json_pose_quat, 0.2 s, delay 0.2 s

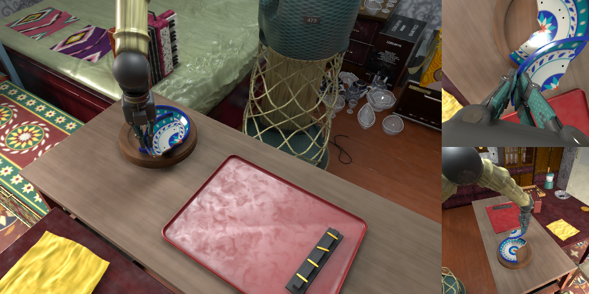R 767 -447 141, -1 -1 -100, -39 92 -1, 9. Camera 1400 -120 829, -67 -12 -73, -18 98 1
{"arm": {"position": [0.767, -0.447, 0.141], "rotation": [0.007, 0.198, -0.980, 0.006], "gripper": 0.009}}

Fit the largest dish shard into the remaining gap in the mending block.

{"arm": {"position": [0.738, -0.496, 0.140], "rotation": [0.008, 0.338, -0.941, 0.004], "gripper": 0.000}}
